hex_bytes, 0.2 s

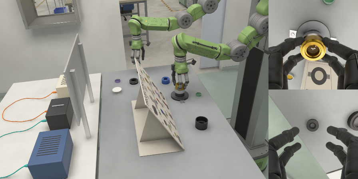R -29 683 1469, 0 100 0, -37 0 -93, 53, tips 18 -34 147, 18 35 147, -18 35 147, -18 -35 146. L 195 700 1145, 0 100 0, 26 0 -97, 32, tips 19 24 146, 18 -25 146, -18 -25 146, -18 24 146. Base. Camera 1625, -4 53 85, 100 8 0

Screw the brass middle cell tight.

80080080080080080096080080080080080080080080080080080080080080380C7FC814D13DD2800800800800800800800800800800800800800800800
